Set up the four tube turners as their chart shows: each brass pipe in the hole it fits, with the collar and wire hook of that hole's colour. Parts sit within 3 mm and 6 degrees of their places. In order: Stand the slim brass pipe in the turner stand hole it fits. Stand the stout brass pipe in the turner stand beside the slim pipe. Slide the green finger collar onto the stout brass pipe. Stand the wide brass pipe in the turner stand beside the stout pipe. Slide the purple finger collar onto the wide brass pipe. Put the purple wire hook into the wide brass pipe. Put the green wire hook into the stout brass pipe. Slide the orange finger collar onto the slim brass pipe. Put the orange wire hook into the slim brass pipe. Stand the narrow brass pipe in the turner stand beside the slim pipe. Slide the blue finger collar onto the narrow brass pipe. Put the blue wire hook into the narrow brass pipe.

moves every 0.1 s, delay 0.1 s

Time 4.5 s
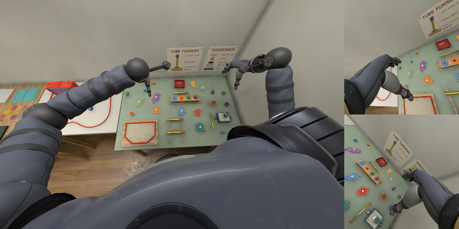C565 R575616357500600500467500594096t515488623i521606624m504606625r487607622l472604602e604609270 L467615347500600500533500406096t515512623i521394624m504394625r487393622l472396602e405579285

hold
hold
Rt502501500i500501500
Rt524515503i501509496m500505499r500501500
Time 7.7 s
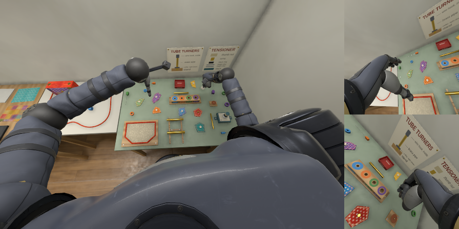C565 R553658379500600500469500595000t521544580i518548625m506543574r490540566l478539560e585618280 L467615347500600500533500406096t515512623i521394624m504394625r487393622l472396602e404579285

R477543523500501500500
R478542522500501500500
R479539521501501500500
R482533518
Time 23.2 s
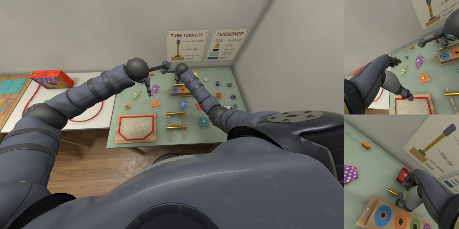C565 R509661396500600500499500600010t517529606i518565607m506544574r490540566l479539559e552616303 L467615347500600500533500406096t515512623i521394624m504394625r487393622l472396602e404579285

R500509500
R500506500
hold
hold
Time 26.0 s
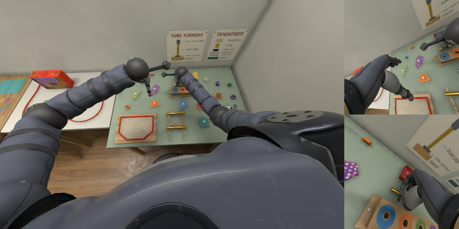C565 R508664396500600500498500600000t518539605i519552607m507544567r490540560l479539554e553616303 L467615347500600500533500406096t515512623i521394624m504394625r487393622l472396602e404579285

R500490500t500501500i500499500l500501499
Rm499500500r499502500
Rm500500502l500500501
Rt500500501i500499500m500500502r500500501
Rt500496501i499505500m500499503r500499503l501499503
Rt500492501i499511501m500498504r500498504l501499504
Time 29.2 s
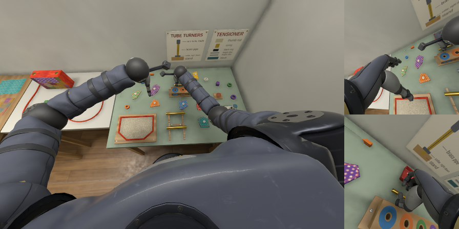C565 R507665396500600500499500600011t518529606i518565608m506543574r490540566l478540559e552616303 L467615347500600500533500406096t515512623i521394624m504394625r487393622l472396602e404579285

R500510500
R500515500
R500517499
R500518497
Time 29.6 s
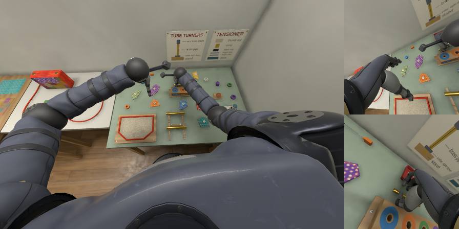C565 R507668396500600500499500600009t518530606i518565608m506543574r490540566l478540559e551616303 L467615347500600500533500406096t515512623i521394624m504394625r487393622l472396602e404579285

R500512497
Rt499501501i500495500
hold
R501503496t500502501
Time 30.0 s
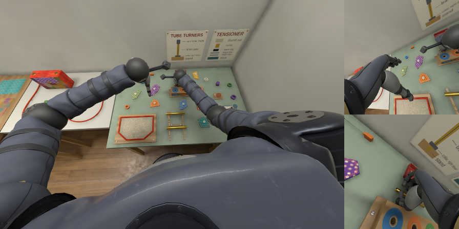C565 R507672396500600500499500600006t518533606i518565608m506543574r490540566l478540559e550616303 L467615347500600500533500406096t515512623i521394624m504394625r487393622l472396602e404579285

Rt500501501i501495500
Ri501495500
Rt500500501i501495500
Rt500501500i500495500
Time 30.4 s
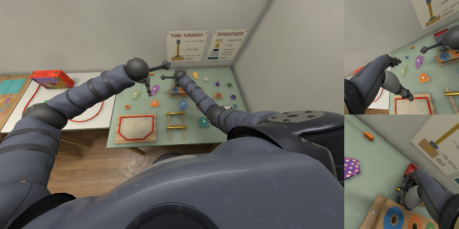C565 R507673396500600500499500600000t518537606i519558608m507543574r490540566l478540559e550616303 L467615347500600500533500406096t515512623i521394624m504394625r487393622l472396602e404579285

Ri500495500
Rt500501500i499500500
Rt500498500i500499499
Rt500501499i500497498m500500498r500500498l501500499
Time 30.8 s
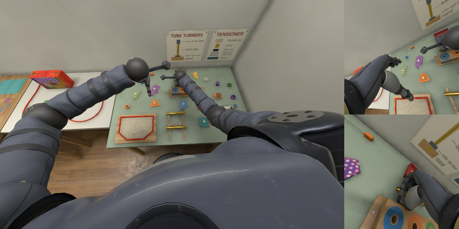C565 R507672396500600500499500600000t518538606i519555608m507543574r490540566l478540559e550616303 L467615347500600500533500406096t515512623i521394624m504394625r487393622l472396602e404579285

Rt500501499i501496498m500500497r500500497l501500497
R501500499t500502499i501496498m500500497
R500497499m500500497r500500497
R500490499i500498500m500500497r500500497l500500498
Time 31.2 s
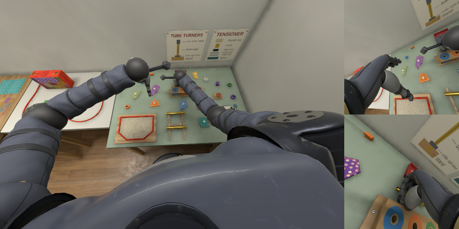C565 R507673396500600500499500600000t518539605i519552606m507543571r490540564l479540557e550616303 L467615347500600500533500406096t515512623i521394624m504394625r487393622l472396602e404579285

R500479499i500498500m500500497l500500498
R501471500t500502500m500500497r500500497l500500498
R500466500i500497499m500500497r500500497l500501498
R500469500r500501498l500501498
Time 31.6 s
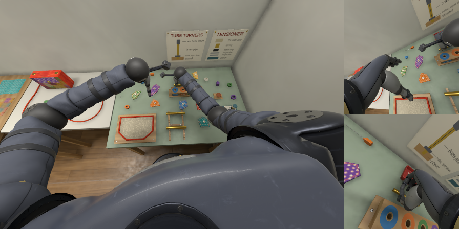C565 R507665395500600500499500600000t518539605i519551607m507543568r490540561l479540555e552616303 L467615347500600500533500406096t515512623i521394624m504394625r487393622l472396602e404579285

R500478500t500503499m500501498r500501498
R500488500t500501500i500499500m500501499r500502499
R500495500m500501501r500501500l500500501
Rt500502499i500498499r500500501
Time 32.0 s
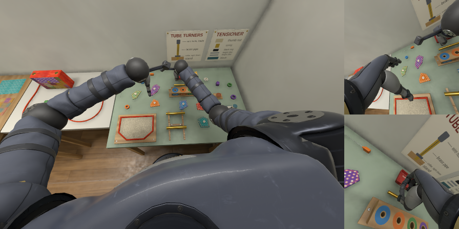C565 R507655395500600500499500600000t517539606i519551607m507544565r490541558l478541553e553615304 L467615347500600500533500406096t515512623i521394624m504394625r487393622l472396602e404579285

Rm500500502r500500502
Rt500501499i500499499l501500501
Rt500497501i499505500m500499503r500500502l500500502
Rt500492501i498511501m499499505r500498504
Rt500490502i498513500m499501504l501498504
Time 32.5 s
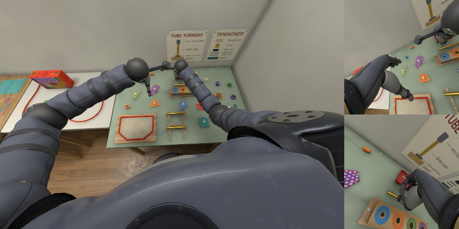C565 R507655395500600500499500600000t517539606i519552607m507544568r490542560l479541555e553615304 L467615347500600500533500406096t515512623i521394624m504394625r487393622l472396602e404579285

Rm500501504r500498503l501498503
Rt500496500m500500502r500500502l501499503
Rm500500502l500500502
Rm500500501r500501501
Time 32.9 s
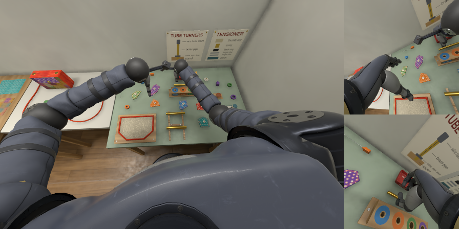C565 R507655395500600500499500600010t517529607i518565607m506544573r491539565l479539559e553615304 L467615347500600500533500406096t515512623i521394624m504394625r487393622l472396602e404579285

Rm500500501r500501501
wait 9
Rt503501500i500502501m500500501
Rt522512502i498517508m499501513r499500502l500500501
Rt541530496i500546508m498523542r498506531l500499511
Rt545547484i503567493m497573547r493545554l493518538
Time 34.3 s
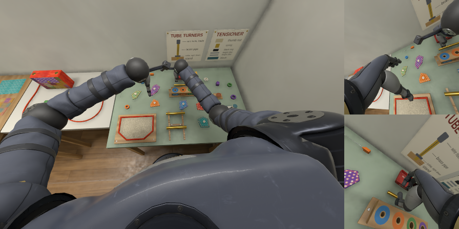C565 R507655395500600500499500600010t523531608i517569610m506543577r490540566l479539560e553615304 L467615347500600500533500406096t515512623i521394624m504394625r487393622l472396602e404579285

Rt526555471i507554485m499603516r491590538l484558540
Rt500549469i509533482m500583489r490595503l479578516
Rt489532477i507512490r498562478l484564490
Rt489514490i503500500m500510491r501515490l495523489
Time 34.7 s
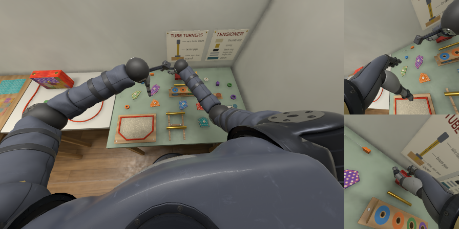C565 R507655395500600500499500600035t568589583i522638602m504639614r481620616l464589605e553615304 L467615347500600500533500406096t515512623i521394624m504394625r487393622l472396602e404579285

Rt496497503i496481517m500487509r502496503l499506495
Rt495480513i491452526m499440518r504459518l502483510
Rt486465514i492425521m501404492r507417500l511448508
Rt474456505i497430508m502415459r508413464l518426481
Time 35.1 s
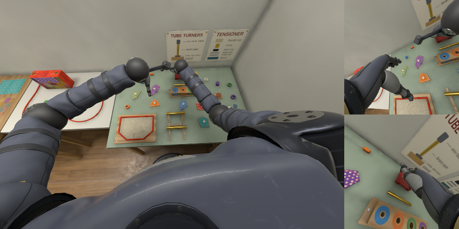C565 R507655395500600500499500600012t556597580i521620617m504628620r482627612l459613594e553615304 L467615347500600500533500406096t515512623i521394624m504394625r487393622l472396602e404579285

Rt472460496i500457498m502455454r505444449l516443460
Rt479476495l510476461
Rt489488496i500494498m501498493r501498488
Rt494497497m500500495r500500494l501500494
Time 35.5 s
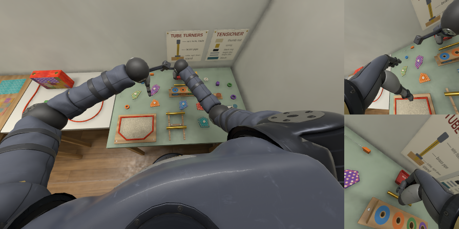C565 R507655395500600500499500600000t528549584i516552626m506544579r490540572l477539566e553615304 L467615347500600500533500406096t515512623i521394624m504394625r487393622l472396602e404579285

R502500500t497498498i500498499
R508501500t498498498i500499500
R516504499i500498500
R526506499
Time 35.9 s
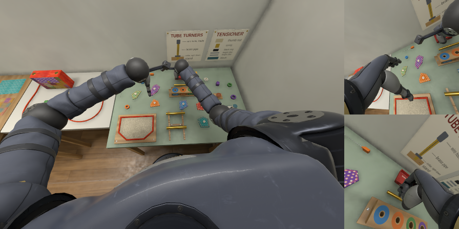C565 R509655395500600500499500600000t522545581i517549625m506544574r490540566l478539560e554615304 L467615347500600500533500406096t515512623i521394624m504394625r487393622l472396602e404579285

R535508499500499500500i500499500
R543510499
R544511499500499500500
R539510499
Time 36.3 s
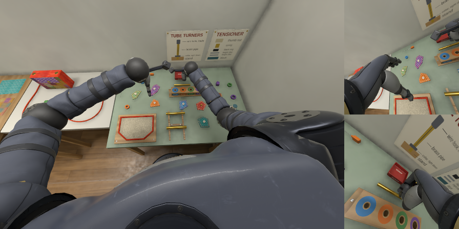C565 R523658395500600500498500600000t521545580i517548624m506544574r490540566l478539560e563617301 L467615347500600500533500406096t515512623i521394624m504394625r487393622l472396602e404579285

R531507499
R521505499
R512503500
R505502500
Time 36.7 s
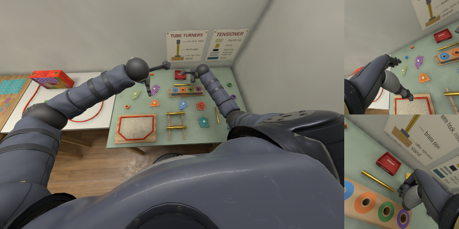C565 R536662395500600500497500600000t521544580i517547624m506544574r490540566l478539560e572616297 L467615347500600500533500406096t515512623i521394624m504394625r487393622l472396602e404579285

R501500500
hold
hold
R500503500500499500500
R500506500
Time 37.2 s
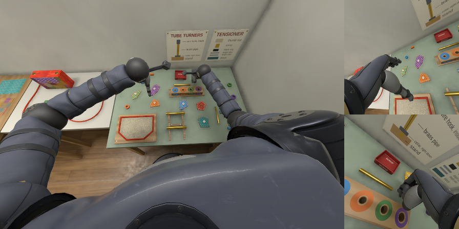C565 R538662395500600500497500600000t521544580i517547624m506544574r490540566l478539560e573616297 L467615347500600500533500406096t515512623i521394624m504394625r487393622l472396602e404579285

R500511499
R499515499
R497515500
R495512500
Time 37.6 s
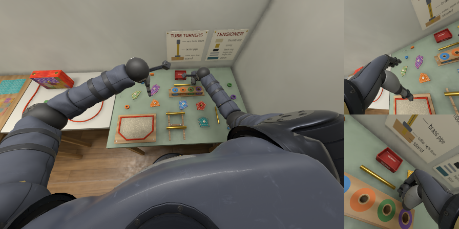C565 R537668394500600500496500600000t521544580i517547624m506544574r490540566l478539560e572617297 L467615347500600500533500406096t515512623i521394624m504394625r487393622l472396602e404579285

R491506500
R489503499
R487500499
R487500499
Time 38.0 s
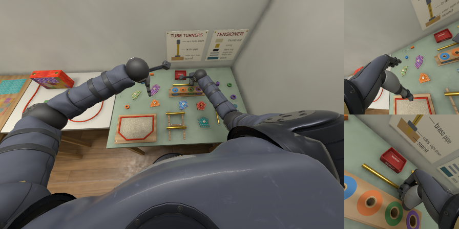C565 R534670394500600500497500600000t521544580i517547624m506544574r490540566l478539560e569617297 L467615347500600500533500406096t515512623i521394624m504394625r487393622l472396602e404579285

R487500499
R487500499
R487500499
R487500499
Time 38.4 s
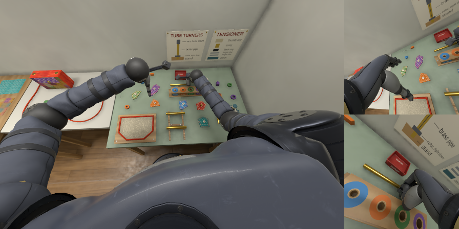C565 R528670394500600500497500600000t521544580i517547624m506544574r490540566l478539560e565618297 L467615347500600500533500406096t515512623i521394624m504394625r487393622l472396602e404579285

R487500499
R488499500
R490500500
R491500499
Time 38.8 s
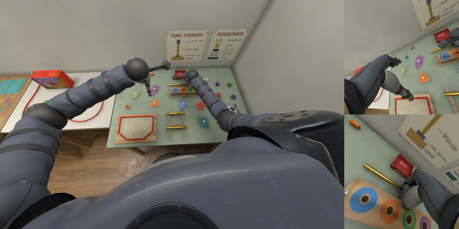C565 R523670394500600500497500600000t521544580i517547624m506544574r490540566l478539560e562618298 L467615347500600500533500406096t515512623i521394624m504394625r487393622l472396602e404579285

R493500499
R495499500
R497497500
R497493500
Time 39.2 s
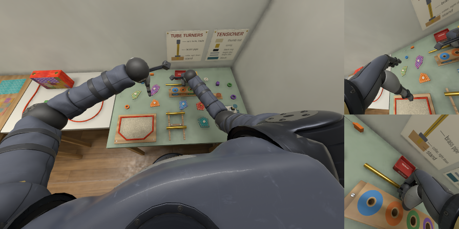C565 R520670394500600500497500600000t521544580i517547624m506544574r490540566l478539560e560618298 L467615347500600500533500406096t515512623i521394624m504394625r487393622l472396602e404579285

R499487500
R500481500
R502477500
R502476500
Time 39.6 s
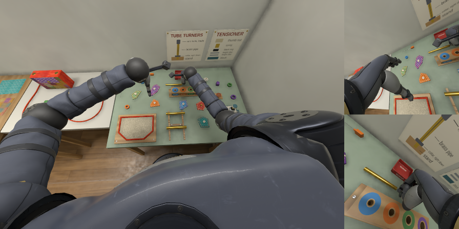C565 R520664394500600500497500600000t521544580i517547624m506544574r490540566l478539560e560618299 L467615347500600500533500406096t515512623i521394624m504394625r487393622l472396602e404579285

R501481500
R501488500
R500494500
R500498500
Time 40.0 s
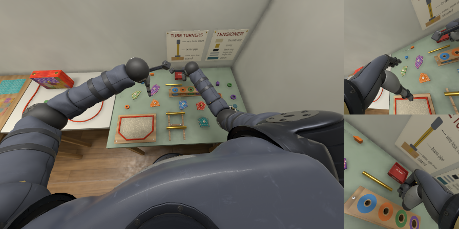C565 R520657394500600500497500600000t521544580i517547624m506544574r490540566l478539560e561617300 L467615347500600500533500406096t515512623i521394624m504394625r487393622l472396602e404579285

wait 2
Rt500500502i500504501
Rt499498517i498518504
Rt497481538i497537504
Rt495453541i498548501
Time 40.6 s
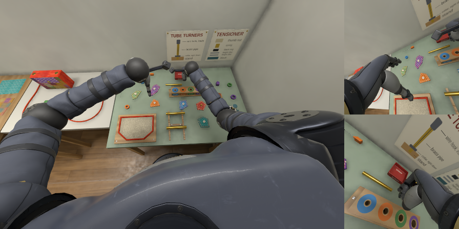C565 R520656394500600500497500600000t521544590i517555627m506544574r490540566l478539560e561617300 L467615347500600500533500406096t515512623i521394624m504394625r487393622l472396602e404579285

Rt495449526i499544496l501500500
Rt497461507
Rt499482498
hold
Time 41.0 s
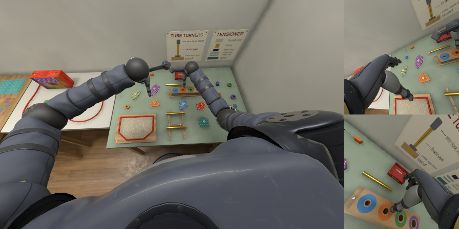C565 R520657394500600500497500600067t515491624i515604624m506544574r490540566l479539560e561617300 L467615347500600500533500406096t515512623i521394624m504394625r487393622l472396602e404579285

hold
R500497500t500510501i500492502e503498502
R499494500t500511501i500489501
R498489500t500512501i500488501
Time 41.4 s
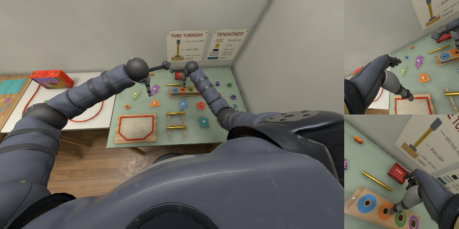C565 R520656394500600500497500600064t515494624i515601625m506544574r490540566l479539560e562617300 L467615347500600500533500406096t515512623i521394624m504394625r487393622l472396602e404579285

R497486500t500509497i500489494
R496481500t500511490i500488487
R495477500t500513483i501487483
R494476500t500510485i501489488
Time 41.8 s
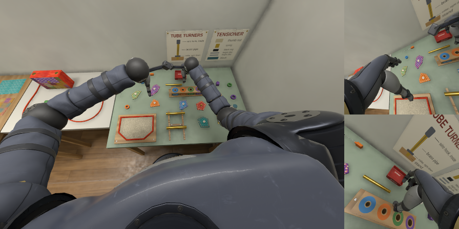C565 R519649394500600500497500600040t515509619i515583616m506544574r490540566l479539560e562616302 L467615347500600500533500406096t515512623i521394624m504394625r487393622l472396602e404579285

R494478500t501511491i502490495
R492483501t501511497i501490499
R490490501500501500500t502510499i501494500
R488499501t501508499i501495499
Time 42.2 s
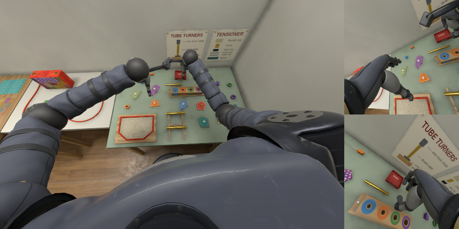C565 R516641394500600500497500600020t517522607i517570608m506544574r490540566l479539560e560614305 L467615347500600500533500406096t515512623i521394624m504394625r487393622l472396602e404579285

R486505501t499497499i500498499
R485512501t499497499i500496498m500500497r500500497l500501498
R483517501t500499500i500498500m501500500r501500500l500501500
R483520501m500500501r500500501
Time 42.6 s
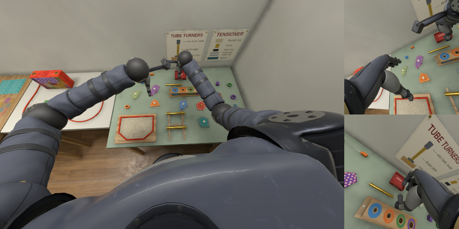C565 R509644395500600500497500600017t516523606i517566607m506544573r490540565l478539559e555614305 L467615347500600500533500406096t515512623i521394624m504394625r487393622l472396602e404579285

R482520501t501504500
R482519501t500501500e493498503
R482519501t500502499i500497499m500500499r500500499l501500499e497496507
R484520501500501500500t500502500i500499500m501500500r500501500l501499500e494496505
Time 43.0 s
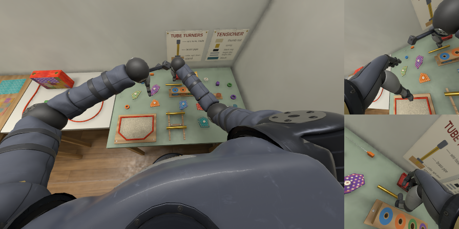C565 R502652395500600500497500600013t517526606i517566607m506544574r490540566l478540560e551614306 L467615347500600500533500406096t515512623i521394624m504394625r487393622l472396602e404579285

R484520500i500498500m500500499r500500499l500499499e492496505
R484519501i500501501m500500501r500500501l500499500e493495506
R487520501e492496504
R489517501i500501500
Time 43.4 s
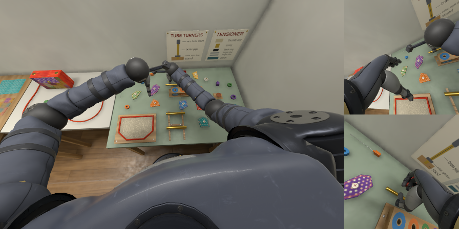C565 R495661396500600500498500600011t517528606i518564608m506543574r490540566l479539559e548612309 L467615347500600500533500406096t515512623i521394624m504394625r487393622l472396602e404579285

R492514500
R494510500l500501500
R497506500
R498502500
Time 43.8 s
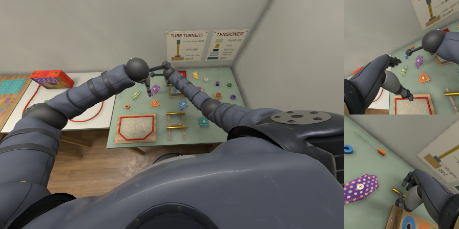C565 R492667396500600500498500600011t517529606i518565608m506544574r490540567l479539559e544611309 L467615347500600500533500406096t515512623i521394624m504394625r487393622l472396602e404579285

hold
R500500500
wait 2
R500504500r500500499
R500510499
